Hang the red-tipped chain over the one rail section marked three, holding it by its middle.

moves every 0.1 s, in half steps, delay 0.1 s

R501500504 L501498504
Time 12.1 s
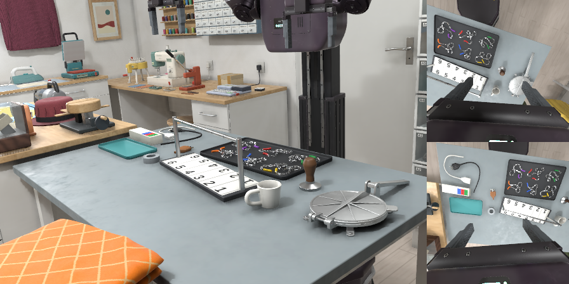C516 R466506608500600500578500437110e494435681 L563521540500600500578500437110e627443581

L500502506500502500500
L498508513500504500492
L496520525500508500500
L494532536500512500489
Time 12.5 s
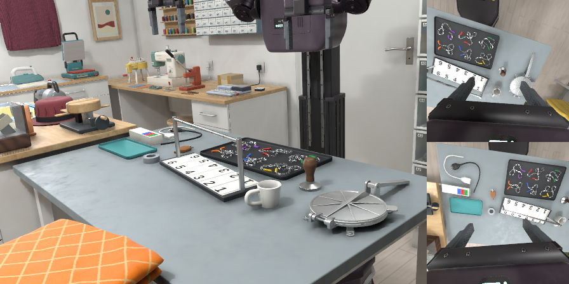C516 R466506608500600500578500437110e494435681 L562523542500600500575500434102e627444580

L491546552500518500500
L488560566500524500488
L484570574500528500500e498518488
L483576578500530500488e489520487
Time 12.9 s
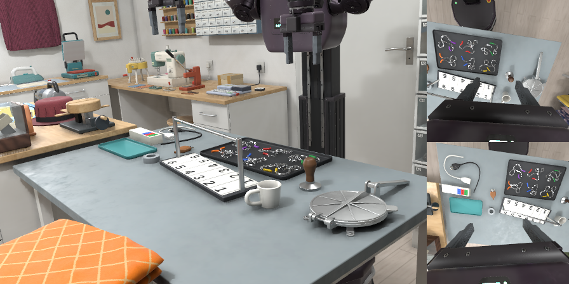C516 R466506608500600500578500437110e494435681 L560534553500600500565500424079e629447578

L484580580500530500500e486536478
L483584578501532502489e480546473
L486586573501532502500e473554472
L487588571500530500491e463552475
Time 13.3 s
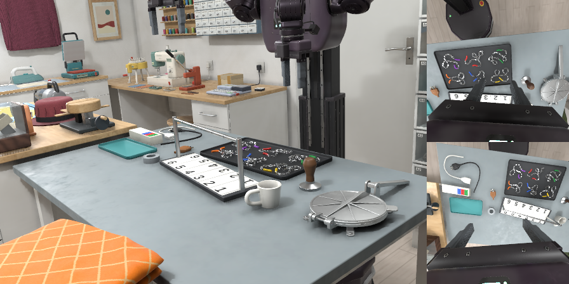C516 R466506608500600500578500437110e494436681 L557553570500600500545500411056e627454574

L488592566500528500500
L486594562500526500492
L489592557501524502500
L490590550501522502495
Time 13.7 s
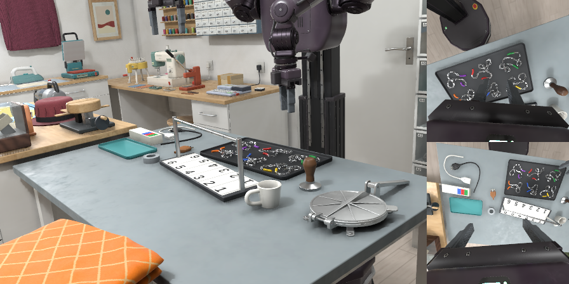C516 R466507608500600500578500437110e494435681 L554573584501600500526500403039e617464570

L493580541501518502500
L496564529498514501500
L499546522498510501500e480546497
L499528515500508500500e494542496
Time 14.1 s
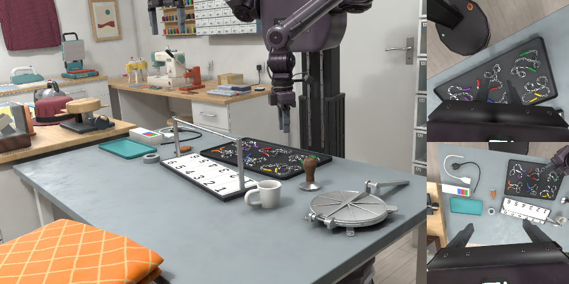C516 R466507608500600500578500437110e494435681 L552590591500600500513500401034e608475569

L500514506e502524495
hold
hold
hold
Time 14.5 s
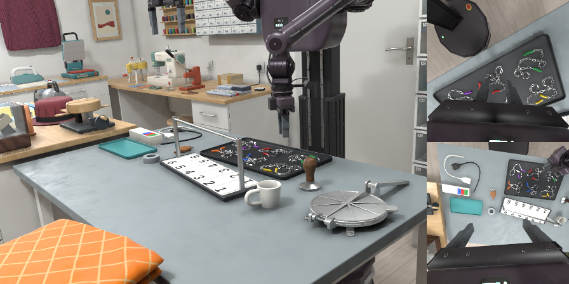C516 R466506608500600500578500437110e493435681 L552593593500600500510500401034e607480568

L501498502
hold
hold
L503498503
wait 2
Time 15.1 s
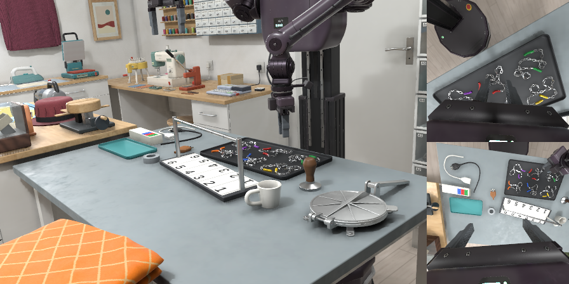C516 R466507608500600500578500437110e493435681 L552593593500600500510500401034e607480568

hold
L503504501
L507514502
L511530502e503530497
L515540501e511546494
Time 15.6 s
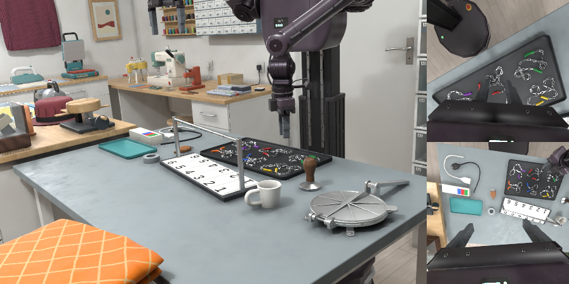C516 R466507608500600500578500437110e493435681 L553595593500600500511500401034e608483568

L513538502
L510532503
L505528502
R501498504 L503522501
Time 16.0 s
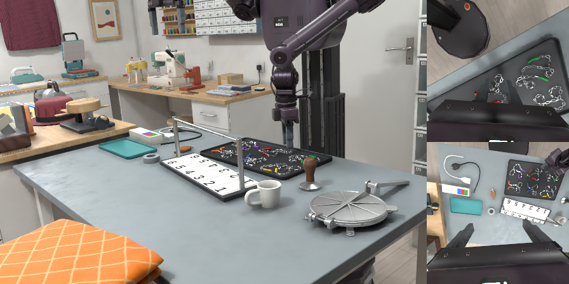C516 R466507608500600500578500437110e493435681 L555603593501600500511500401034e609489567

L503518501
L501514502e504518499
L501508502
hold
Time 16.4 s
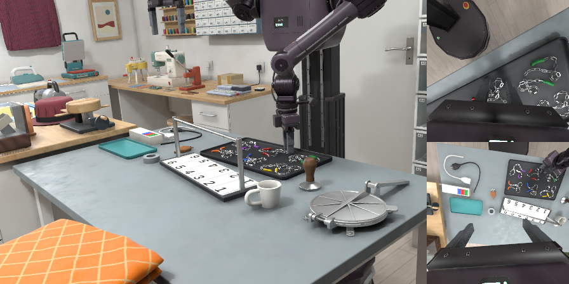C516 R466507608500600500578500437110e493435681 L555607593500600500511500401034e608492567

hold
hold
L501498504500500500466
hold
hold
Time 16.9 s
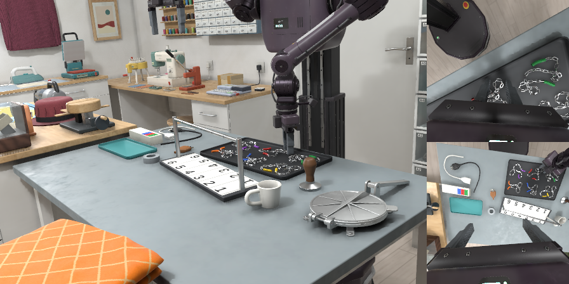C516 R466506608500600500578500437110e494435681 L555607593500600500511500401034e609493567

hold
hold
hold
hold
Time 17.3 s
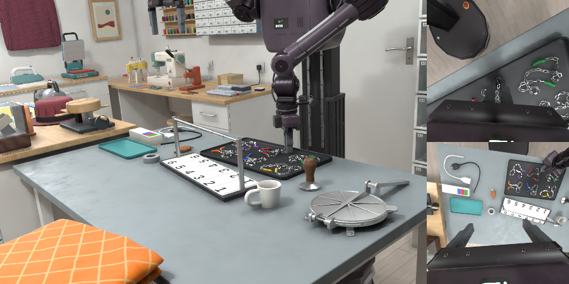C516 R466506608500600500578500437110e494435681 L555607593500600500511500401010e609493567

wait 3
L500488500
L500474500499500503500
L500458500
L499444498
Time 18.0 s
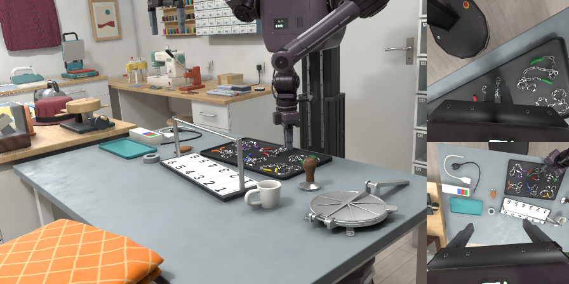C516 R466506608500600500578500437110e494435681 L555604593499600499511500401010e610492567

L495428498499500503500
L495414498e517450500
Re501504491 L493398498499500503500e518440502
L492388496497500503500e523438505
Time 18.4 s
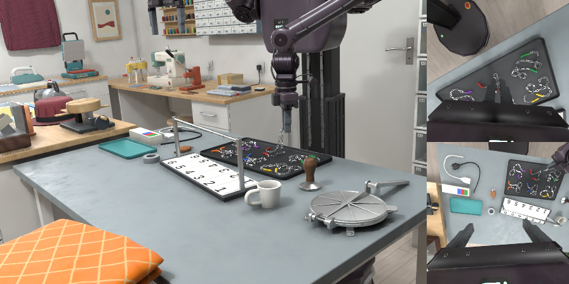C516 R466507608500600500578500437110e494436681 L554587592498600499511499401009e614483566

L488382491497500503500
L485384488497500503500
L475388484496500506500e511432517
L468394475496500506500e502428523
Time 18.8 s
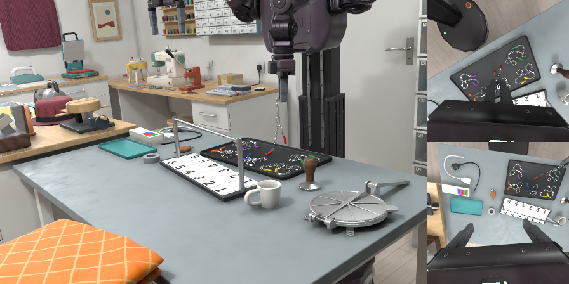C516 R466506608500600500578500437110e494436681 L551561590494600496511497401009e620470568

L459400468496500506500e492432526
L450406463496500506500e487438528
L439416454494500506500e475454524
L432424446493500509500e464470519
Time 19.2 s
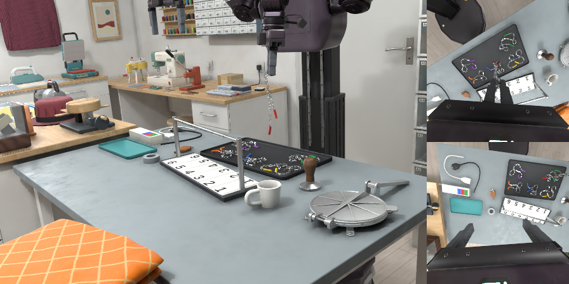C516 R466507608500600500578500437110e494435681 L541540582489599493511494401009e620455574

L423434440493500509500e454478519
L418444436493500509500e444484520
L413454436493500509500e433492520
L411460434493500509500e423498523
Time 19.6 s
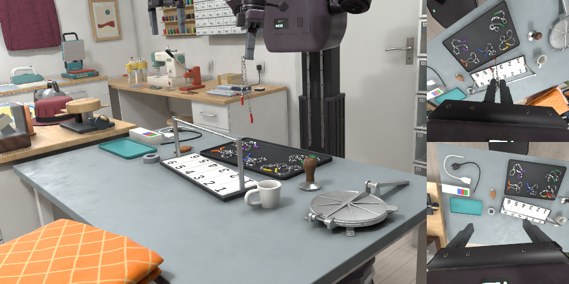C516 R466506608500600500578500437110e494435681 L521525566483598488512490401009e607448579

L409470435495500508500e415508529
L409478437495500508500e406516534
L416486443494500506500
L425490451494500506500
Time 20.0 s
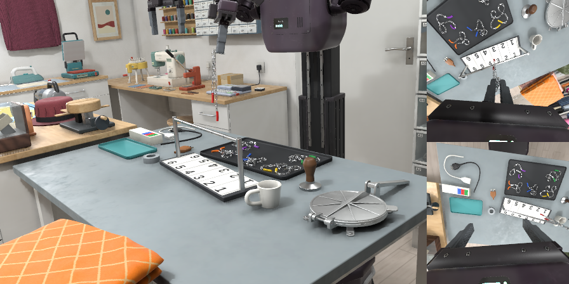C516 R466506608500600500578500437110e494435681 L503520554478597486512488401009e593449585

L439496460
L452500468495500504500
L465502479
L478500487497500503500
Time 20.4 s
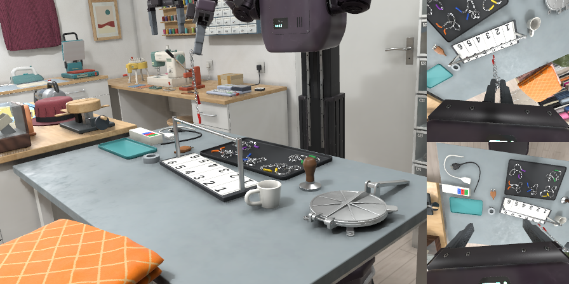C516 R465507609500600500578500437110e494435681 L489520545476596483512486402009e575457594

L492498495
hold
hold
L508500504
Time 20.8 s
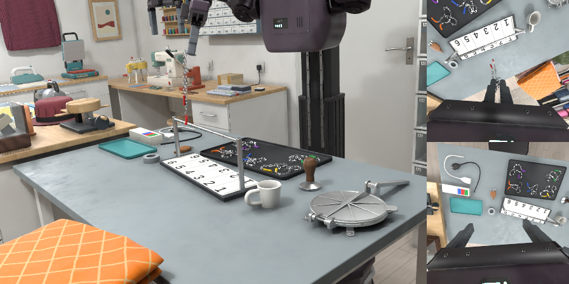C516 R466506609500600500578500437110e494435681 L486519544475595482512485402009e569461598

hold
hold
hold
hold
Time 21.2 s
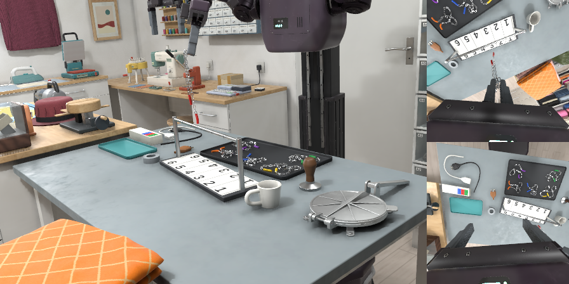C516 R466506609500600500578500437110e494435681 L486519544475595482512485402009e569461598

hold
hold
hold
hold
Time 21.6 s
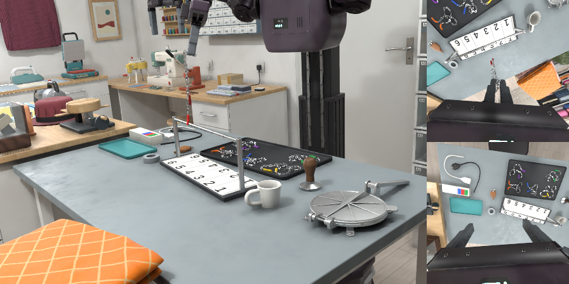C516 R466506609500600500578500437110e494435681 L486519544475595482512485402009e569461598

hold
hold
hold
hold
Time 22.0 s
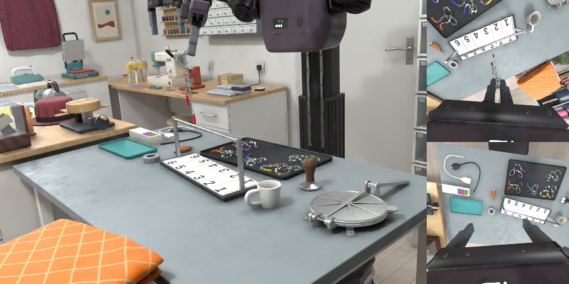C516 R466506609500600500578500437110e494435681 L486519544475595482512485402009e569461598

hold
hold
hold
hold
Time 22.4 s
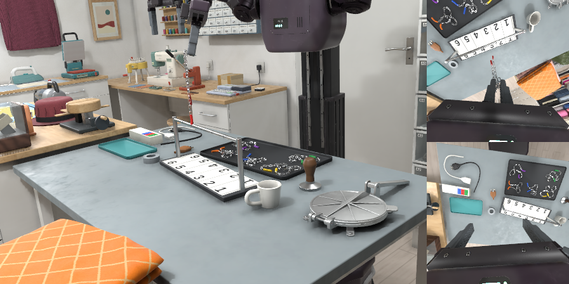C516 R466506609500600500578500437110e494435681 L486519544475595482512485402009e569461598

hold
hold
hold
hold
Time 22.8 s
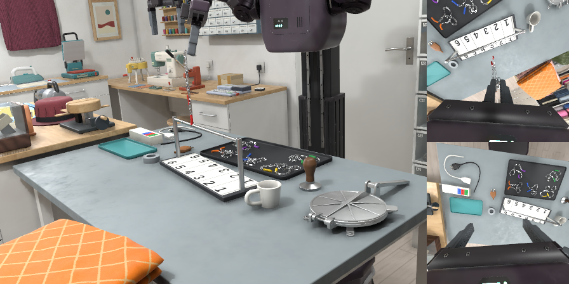C516 R466506609500600500578500437110e494435681 L486519544475595482512485402009e569461598

hold
hold
hold
L508512504
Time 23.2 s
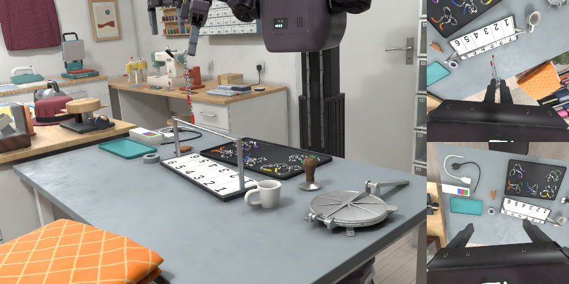C516 R466506609500600500578500437110e494435681 L486519544475595482512485402009e569461598

L508526504
L508546504
L508564504
L510578503
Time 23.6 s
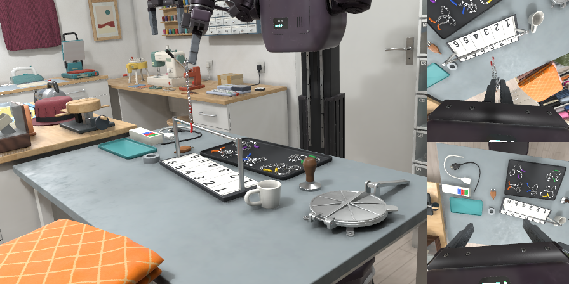C516 R466506609500600500578500437110e494435681 L486527544475595482512485402009e571462595

L513586506
L524584515
L540576522e542512457
L551566530
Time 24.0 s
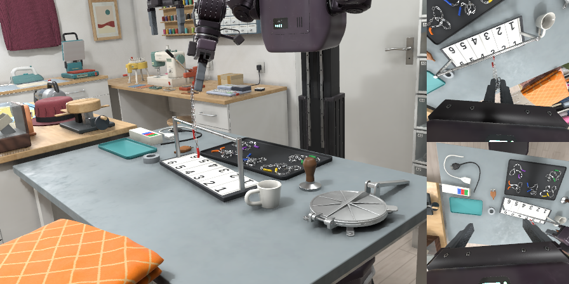C516 R465507608500600500578500437110e494435681 L489546546475595482512485402009e576468587

L560558536
L563554539
L560556538
L547566530
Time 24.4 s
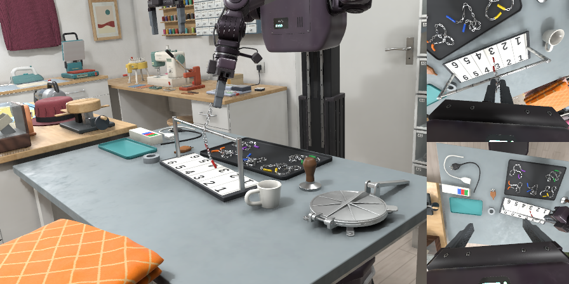C516 R466506609500600500578500437110e494435681 L502559553474595482513485402009e589469577

L533578520
L512582509e489540498
L495578498
L484562491
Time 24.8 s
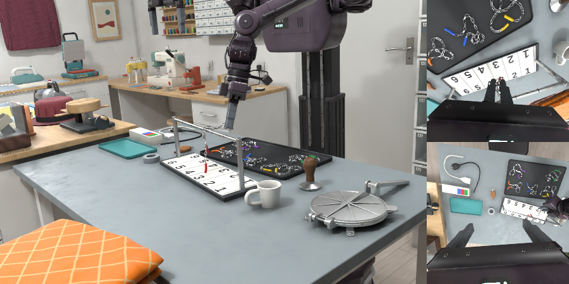C516 R466506608500600500578500437110e494435681 L507576556475595482512485402009e593476574

L479546488
L481528490
L487516492
L494506496
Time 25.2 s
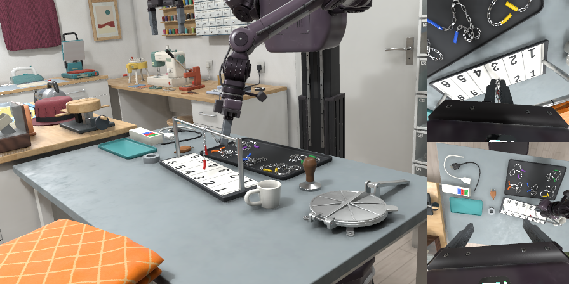C516 R466507608500600500578500437110e494435681 L502586553475595483512485402009e587484576

hold
hold
hold
hold
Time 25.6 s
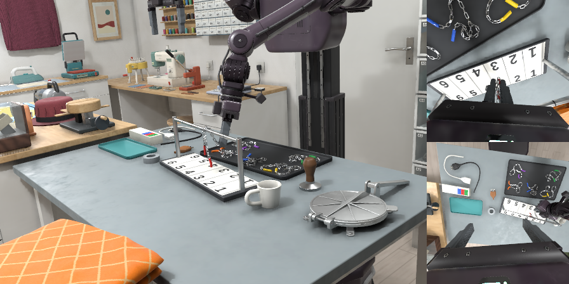C516 R466506608500600500578500437110e494435681 L502586553475595482512485402009e586485577

hold
hold
hold
hold
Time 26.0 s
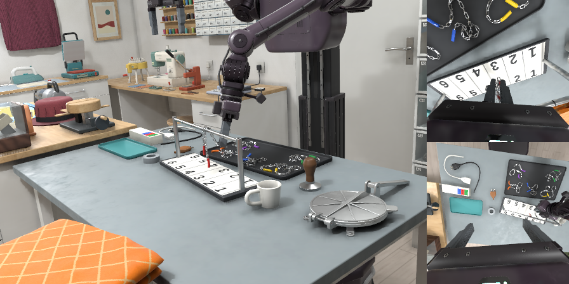C516 R466506608500600500578500437110e494435681 L502586553475595482512485402009e586485577

hold
hold
hold
hold
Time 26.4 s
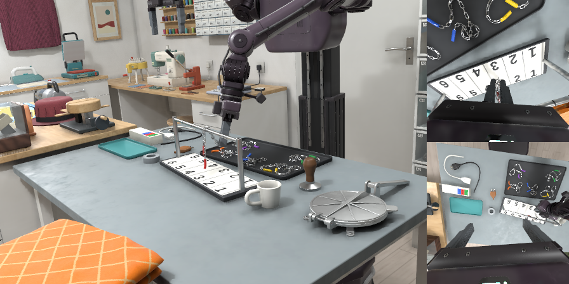C516 R466506608500600500578500437110e494435681 L502586553475595482512485402009e586485577

hold
hold
hold
hold
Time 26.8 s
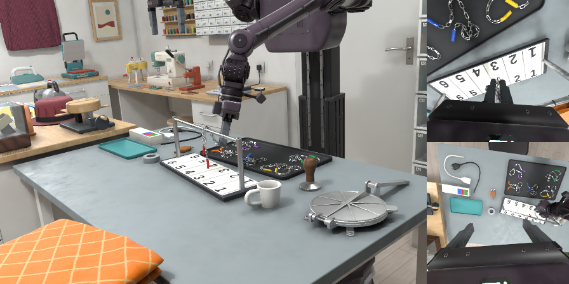C516 R466506608500600500578500437110e494435681 L502586553475595482512485402009e586485577

hold
hold
hold
hold
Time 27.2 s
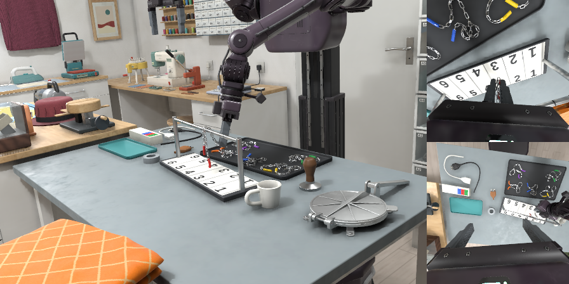C516 R466506608500600500578500437110e494435681 L502586553475595482512485402009e586485577

hold
hold
hold
hold
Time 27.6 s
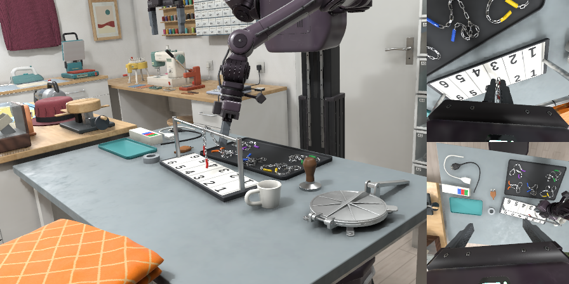C516 R466506608500600500578500437110e494435681 L502586553475595482512485402009e586485577

hold
hold
L503498501500500500515
hold
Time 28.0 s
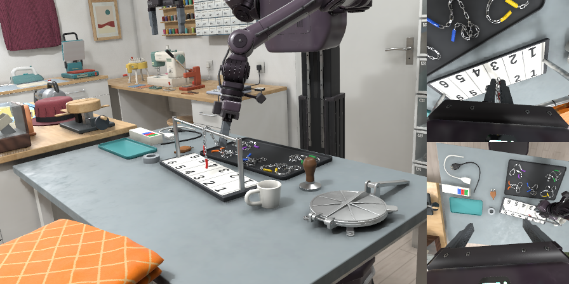C516 R466506608500600500578500437110e494435681 L502586553475595482512485402009e586485577

hold
hold
hold
hold
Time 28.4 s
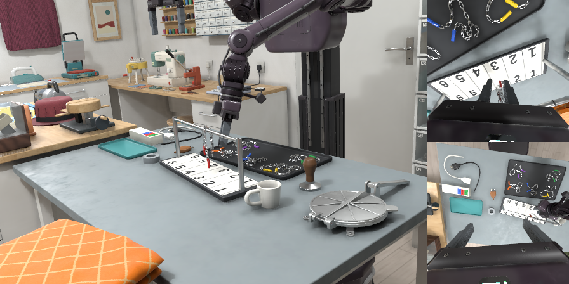C516 R466506608500600500578500437110e494435681 L502586553475595482512485402024e586485577

hold
hold
L503494503
L504486505
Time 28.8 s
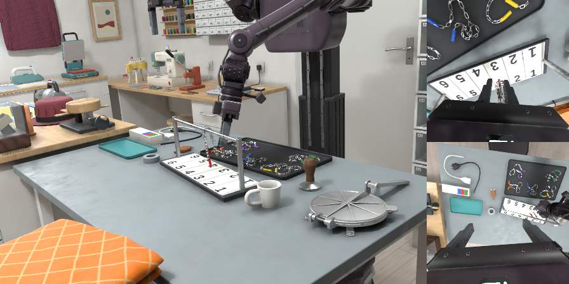C516 R466506608500600500578500437110e494435681 L502586553475595482512485402024e586485577

L508470505
L513450508
L519432510500500500525e519454495
L517414513
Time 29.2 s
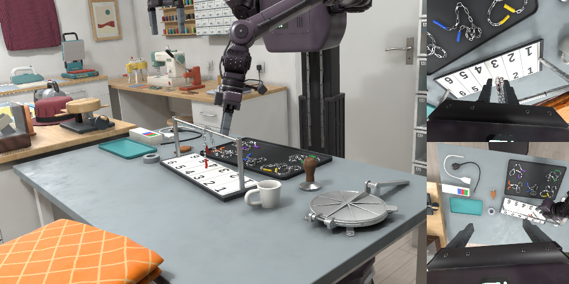C516 R466506608500600500578500437110e494435681 L503578554475595482512485402024e588481575

L519402512500500500540
L517400513500500500540
L515406512500500500540
L512420510501500497540
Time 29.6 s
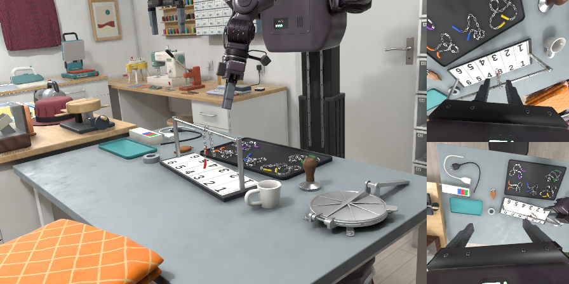C516 R466506609500600500578500437110e494435681 L507557556474595482512485402041e595469574

L511440507501500497540e505470509
L508460505500500500540e503478508
L506476504500500500539
hold
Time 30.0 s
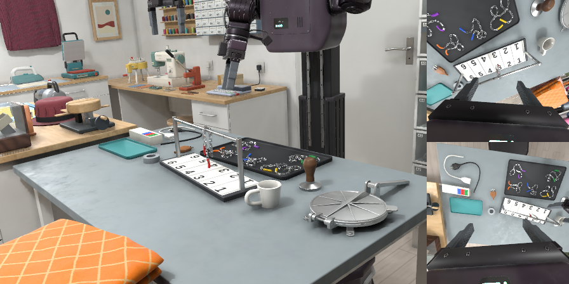C516 R466507608500600500578500437110e494435681 L509546558474595482512485402093e599462575

hold
hold
hold
hold
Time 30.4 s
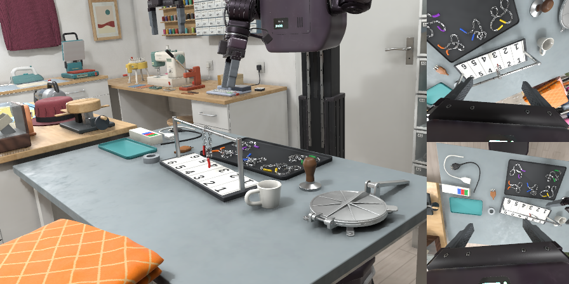C516 R466506608500600500578500437110e494435681 L509545558475595483512485402110e599461576

hold
hold
hold
hold
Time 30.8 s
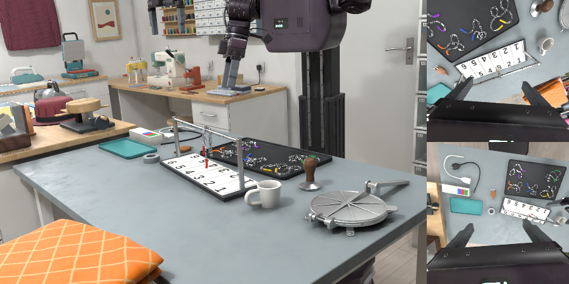C516 R466506608500600500578500437110e494435681 L509545558475595482512485402110e599461576

hold
hold
hold
hold
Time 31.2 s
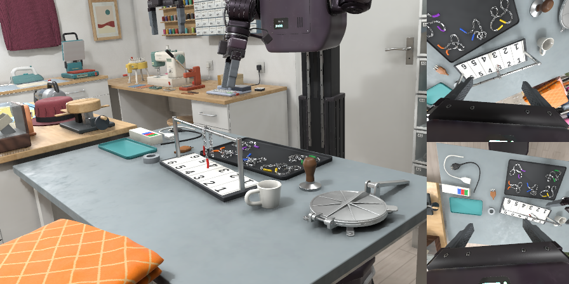C516 R466506608500600500578500437110e494435681 L509545558475595482512485402110e599461576

hold
hold
hold
hold
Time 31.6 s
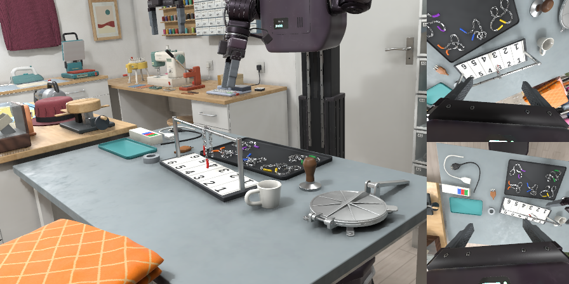C516 R466506608500600500578500437110e494435681 L509545558475595482512485402110e599461576

hold
hold
hold
hold
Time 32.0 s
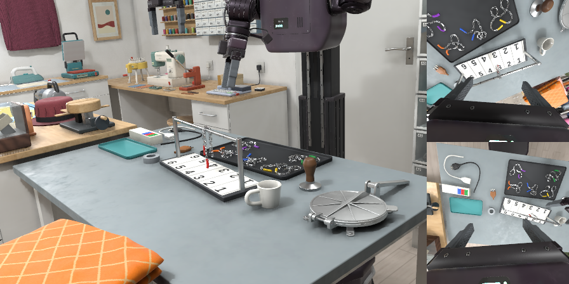C516 R466506608500600500578500437110e494435681 L509545558475595482512485402110e599461576

done
